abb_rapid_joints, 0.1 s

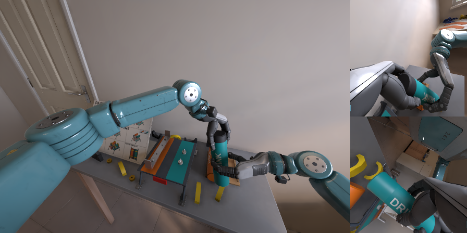R joints 27 52 -11 119 112 -55 -127, 494 -171 964, 78 54 -31, -57 82 0, 50, tips 15 14 124, 24 79 125, 7 79 125. L joints 107 0 -80 69 97 -62 20, 512 -161 1024, -26 -16 -95, -58 82 2, 48, tips 15 -14 124, 24 -76 125, 6 -77 125. Torso joints 222. Base. Head -1 28. Camera 196 -2 1303, 88 -1 -48, -2 -100 0
T_ROB_R: MoveAbsJ [26.8,52.2,-10.5,118.9,111.9,-55.3,-127.2], vmax, fine, tool0;
T_ROB_R: g_MoveTo 50.4;
T_ROB_R: Set_thumb [15.4,13.9,124.4];
T_ROB_R: Set_index [24.4,79.3,125.5];
T_ROB_R: Set_middle [6.7,79.3,125.4];
T_ROB_L: MoveAbsJ [107.3,-0.4,-80.3,68.8,97.1,-61.9,20.4], vmax, fine, tool0;
T_ROB_L: g_MoveTo 47.5;
T_ROB_L: Set_thumb [15.1,-13.7,124.3];
T_ROB_L: Set_index [24.1,-75.6,125.5];
T_ROB_L: Set_middle [5.8,-76.8,125.2];
Set_torso [222.0];
Set_base [0.0,0.0,0.0];
Set_head [-1.0,28.4];

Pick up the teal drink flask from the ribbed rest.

T_ROB_R: MoveAbsJ [26.8,52.2,-10.5,119.0,111.9,-55.3,-127.2], vmax, fine, tool0;
T_ROB_R: g_MoveTo 51.7;
T_ROB_R: Set_thumb [15.5,12.8,124.4];
T_ROB_R: Set_index [24.4,80.7,125.4];
T_ROB_R: Set_middle [6.7,80.8,125.4];
T_ROB_L: MoveAbsJ [107.3,-0.3,-80.3,68.9,97.1,-61.8,20.5], vmax, fine, tool0;
T_ROB_L: g_MoveTo 33.0;
T_ROB_L: Set_thumb [18.1,-50.7,114.2];
T_ROB_L: Set_index [22.0,-56.0,121.2];
T_ROB_L: Set_middle [5.5,-58.4,119.8];
Set_base [0.0,0.1,0.0];
Set_head [-0.9,28.4];
